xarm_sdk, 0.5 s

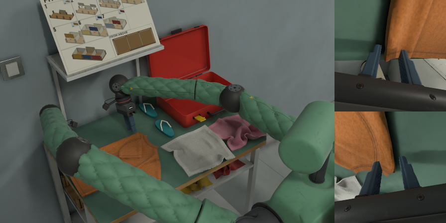R 923 146 846, -36 0 -93, 93 1 -36, 32. L 908 468 829, -36 0 -93, -93 -1 36, 32. Camera -407 791 1978, 69 -43 -58, -55 -83 -3
right.set_servo_cartesian([922.8, 145.7, 846.1, -158.9, 0.1, 90.4])
right.set_gripper_position(245)
left.set_servo_cartesian([907.8, 468.0, 828.5, 159.0, -0.1, -89.4])
left.set_gripper_position(244)

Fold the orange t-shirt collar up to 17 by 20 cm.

right.set_servo_cartesian([878.0, 157.9, 883.2, -170.4, 0.1, 90.6])
left.set_servo_cartesian([872.9, 468.8, 877.2, 170.1, 0.1, -89.5])
